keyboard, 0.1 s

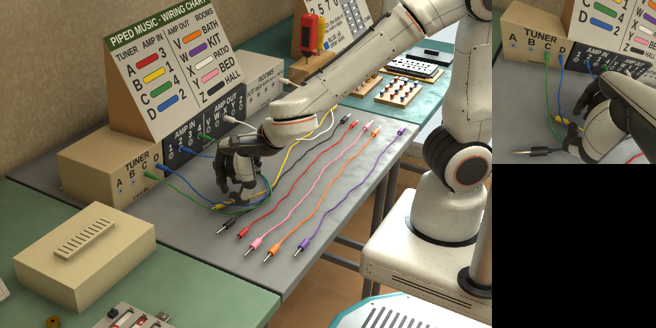R -34 778 1131, -17 98 -9, -49 -1 87, 6, tips 24 47 154, 25 87 157, 9 61 102, -14 58 91, -30 56 82. Base. Camera 800, 0 52 85, 100 0 0

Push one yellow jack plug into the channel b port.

> d1 w1 middle -1 0 1 ring 0 0 1 little 0 0 2
